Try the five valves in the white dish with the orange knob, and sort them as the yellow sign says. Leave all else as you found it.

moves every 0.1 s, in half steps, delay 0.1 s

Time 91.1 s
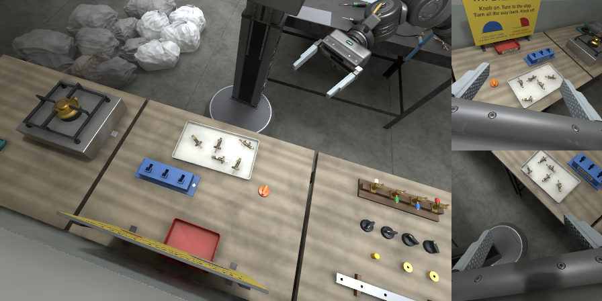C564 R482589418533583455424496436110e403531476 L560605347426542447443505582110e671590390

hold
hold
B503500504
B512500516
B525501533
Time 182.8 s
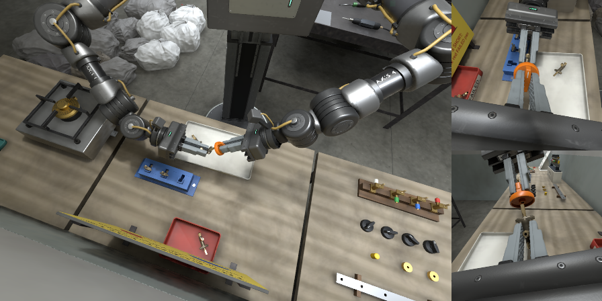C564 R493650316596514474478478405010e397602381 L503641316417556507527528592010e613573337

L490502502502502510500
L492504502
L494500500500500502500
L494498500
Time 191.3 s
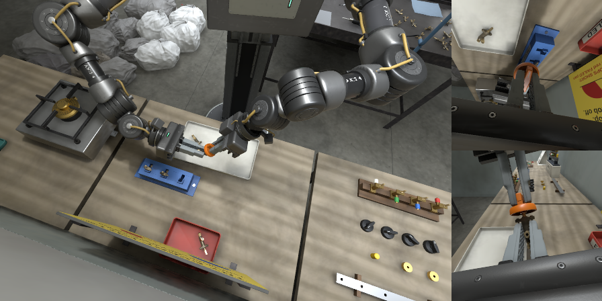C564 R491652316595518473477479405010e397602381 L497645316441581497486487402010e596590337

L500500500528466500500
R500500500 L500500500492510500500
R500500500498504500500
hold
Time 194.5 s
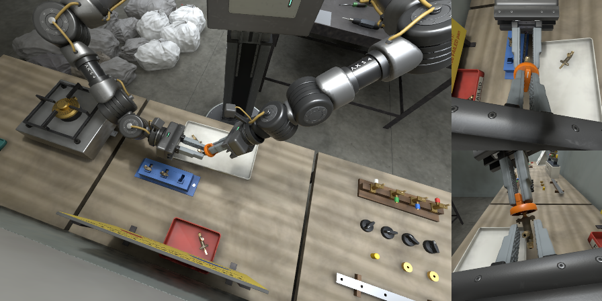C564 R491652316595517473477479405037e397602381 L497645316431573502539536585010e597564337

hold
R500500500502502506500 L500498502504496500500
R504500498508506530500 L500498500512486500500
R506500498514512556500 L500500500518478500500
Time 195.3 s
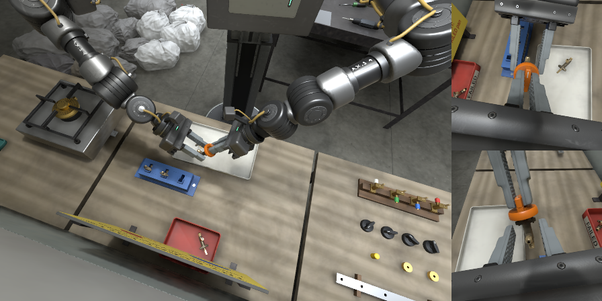C564 R492653316570565469477480405037e401578372 L497645316431572500529527592010e598566337

R500490500510510546500e564420446
R508488500
R508494500502502504500
R502498500502500500466
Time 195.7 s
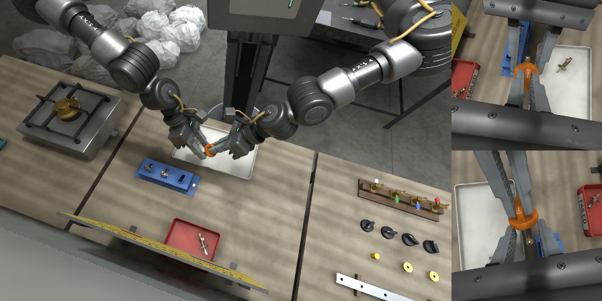C564 R493651316548582470477479405033e410568365 L497645316431572501529526592010e598566337

R500500500
hold
hold
hold
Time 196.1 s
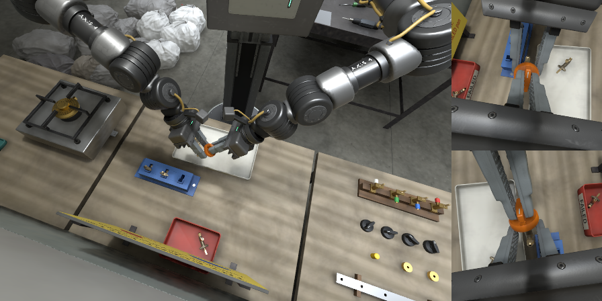C564 R493651316548582470477479405028e410568365 L497645316431573501529526592010e598566337

R502498500500500500500 L504492502
L508486502
L514480502
L518478502
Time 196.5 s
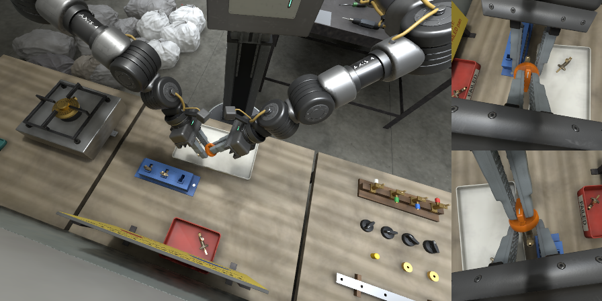C564 R494650316549582470477479405028e410567365 L498644316432573500529526592010e599565337

L520472502
L524472500
L522474500e520474506
L524474500
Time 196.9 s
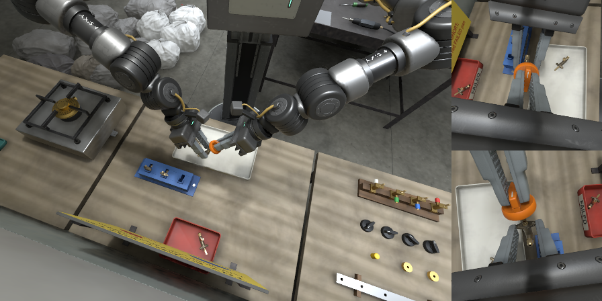C564 R493651316548582470477479405028e410568364 L502639317431572501529527592010e604560338

L526468502
L530466502
L532462500
L532462502
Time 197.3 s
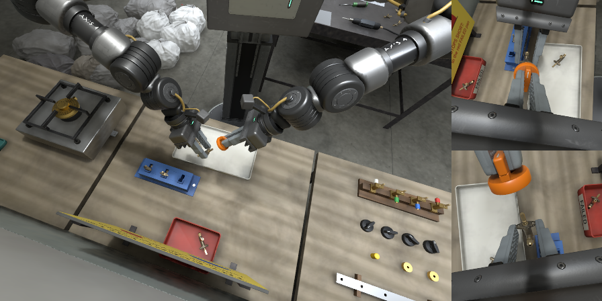C564 R493651316548582470477479405028e410568365 L507632317431572501529527592010e610555340

L530464502
L524472500
L512484500
hold
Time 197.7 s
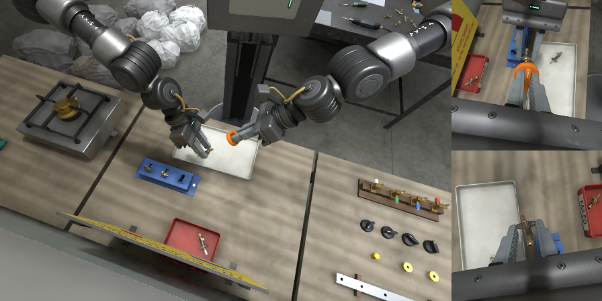C564 R493651316548582470477479405028e410568365 L513626317431572500529527592010e615551342

hold
L500500500
hold
hold
hold
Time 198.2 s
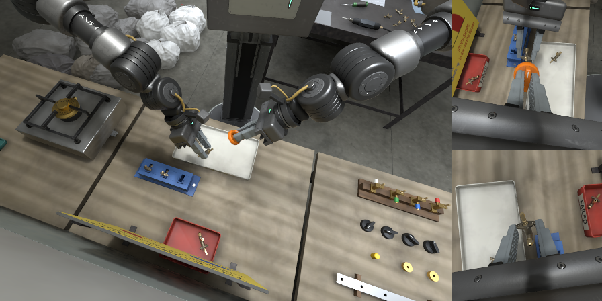C564 R493651316548582470477479405028e410568365 L513625317431572501529527592010e615551342

R500498502 L502500502
hold
R500498502
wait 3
R482510488496532500500
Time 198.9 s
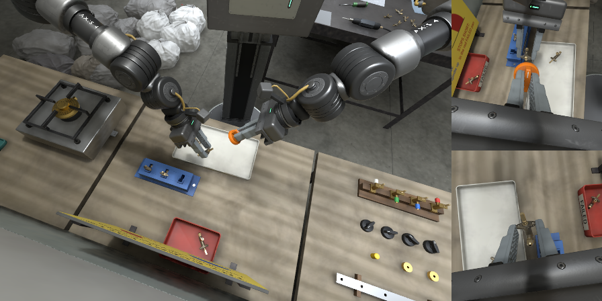C564 R493651316548582470477479405028e410568365 L513625317431572501529527592010e615551342

R464520474490564500500
R456522470486578496500
R454520470482578492500
R456522472480578488500e518530486
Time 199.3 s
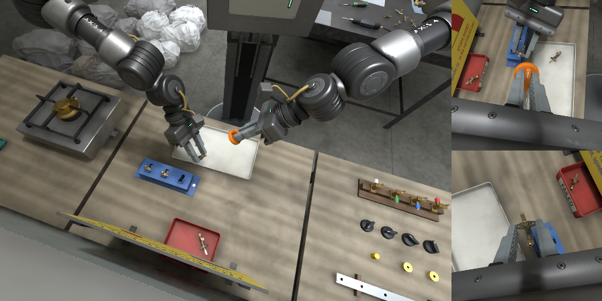C564 R486654311532579447439474425028e409573364 L513625317431573501529527592010e615551342

R456522472476576486500e528536476
R460522476470574482500e538544470
R464522480468570480500
R474518486470556480500
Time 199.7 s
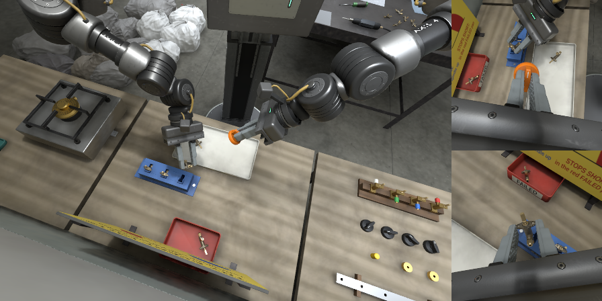C564 R477659306505565424408474472028e416581359 L513625317431573501529527592010e615551342

R484516488472544482500
R488516492472540484500
R484518492468542480500
R476522492460550476500e514636536
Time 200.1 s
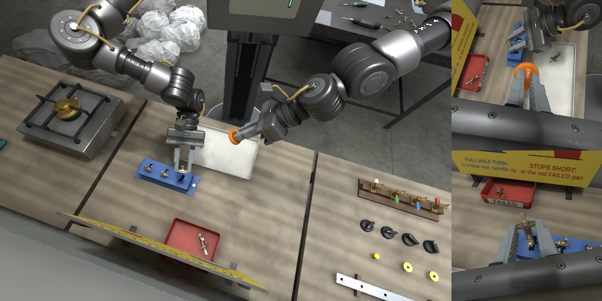C564 R474662303487549414401486507028e422605360 L513625317431572501529527592010e615551342

R480518494464542480500e518578520
R490510502480522490500e514534506
hold
hold
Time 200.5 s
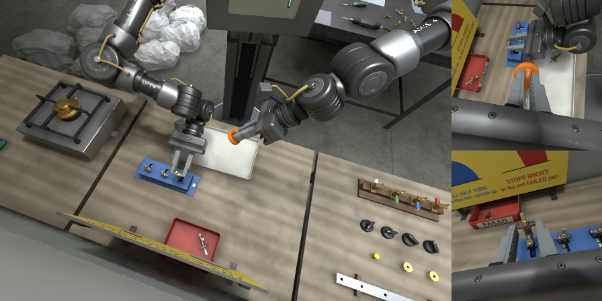C564 R470665302471534411405501531028e424615362 L513625317431573501529526592010e615551342

hold
hold
hold
R500500498
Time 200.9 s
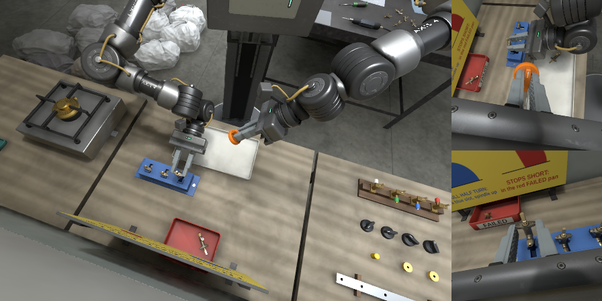C564 R470665302471535411405501531028e424615362 L513625317431573501529527592010e615551342

hold
hold
hold
R500502500
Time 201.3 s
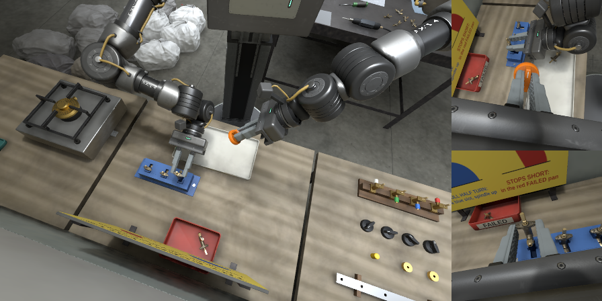C564 R470665302471535411405501531028e424615362 L513625317431572501529527592010e615551342

R502506500
R502508498502500498500
R502510498
R502512500
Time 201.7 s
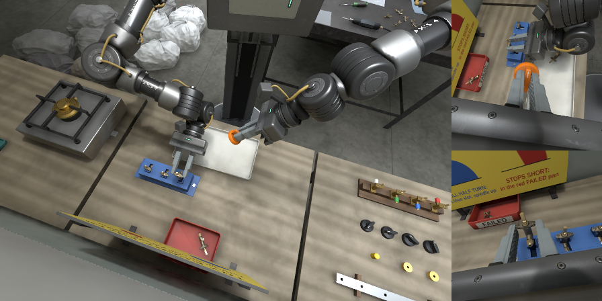C564 R471667302471536411405501531028e425614361 L513625317431572501529527592010e615551342

R502512502
R500512500
R500512500
R500512500
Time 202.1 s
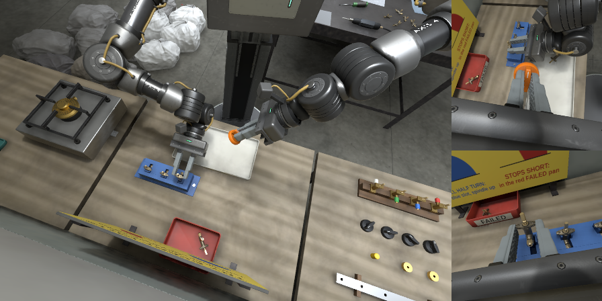C564 R471669302471536411405501531028e427613360 L513625317431572501529527592010e615551342

R500512500
R500512500
R500512502
R500510502
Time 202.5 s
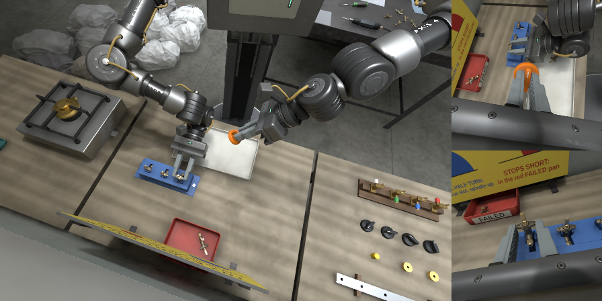C564 R471672302472536411405501531028e429612358 L513625317431572501529527592010e615551342

R500512500
R500512500
R502510500
R500510500
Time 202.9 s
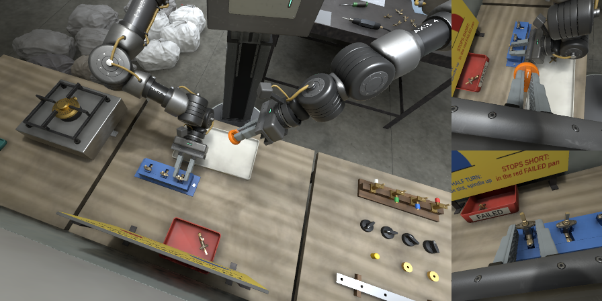C564 R471674302472536411405501531028e431612357 L513625317431572501529527592010e615551342

R500512500
R500512502
R500512502
R500510500
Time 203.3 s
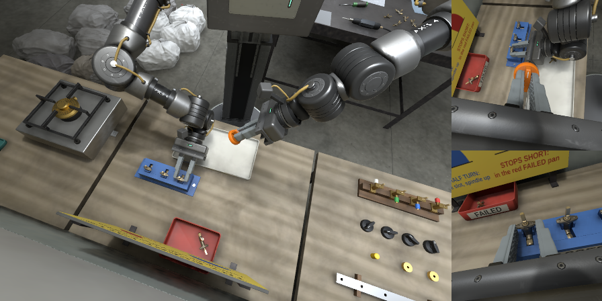C564 R471677302472536411405501531028e433611356 L513625317431572501529527592010e615551342

hold
R500502500
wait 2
R500502500500500500511
hold
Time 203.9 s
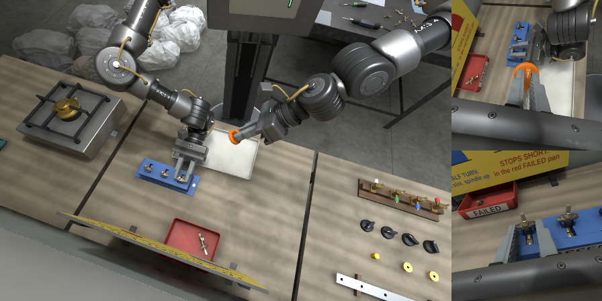C564 R471677302471535411405501531028e434611355 L513625317431572501529527592010e615551342

hold
hold
R498496506504498498500
R506474518510496492500
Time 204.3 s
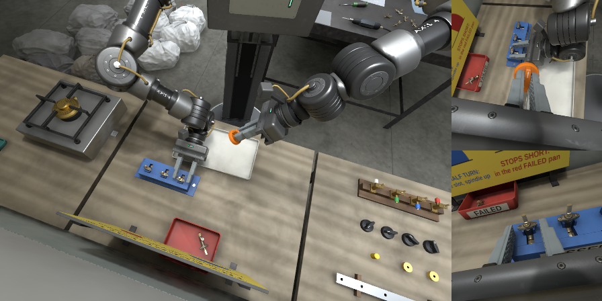C564 R471677302472535411405501531039e433611356 L513625317431572501529527592010e615551342

R512448530516490486500
R516438538528478476500
R520444546538466470487e416376516
R522464556540462472500e406376531
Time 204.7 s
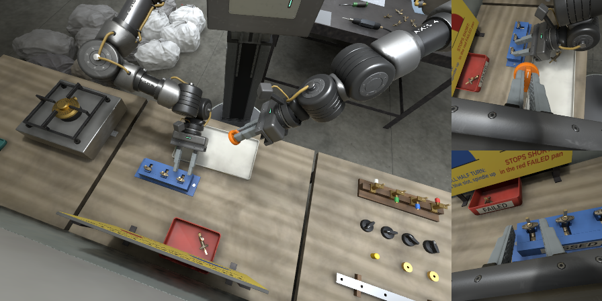C564 R474668308487551415403509521039e418601361 L513625317431572501529527592010e615551342

R524484562536460478500e408428555
R524494570532454484500e418462566
R524500584530446494500
R523510592530440506500
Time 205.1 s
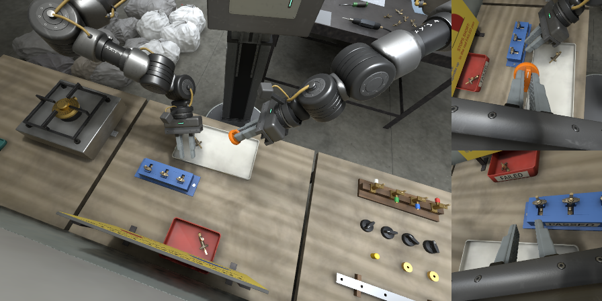C564 R478665321517571431402520495026e402590372 L513625317431572501529527592010e615551342

R519522590532438520500
R514536582532438534500
R506550572532440544500
R502550558528450542500e574468430
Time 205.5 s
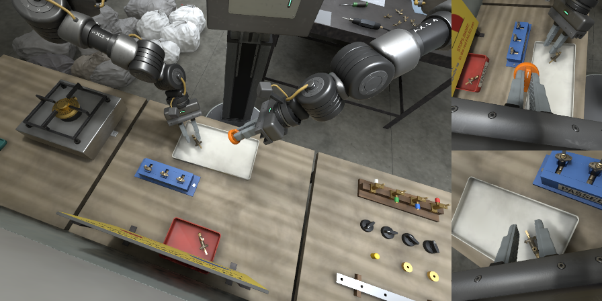C564 R481670339528587459410509457026e405584368 L513625317431573501529527592010e615551342

R498530530518472526500e552478454
hold
hold
hold
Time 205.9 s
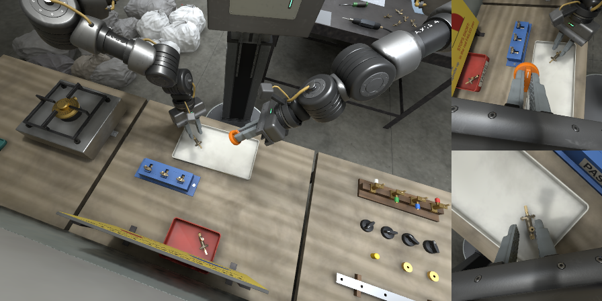C564 R481675344520594473418500443026e411582362 L513625317431572501529527592010e615551342

R500524502
R500548500
R500558502498500502500
R498550500
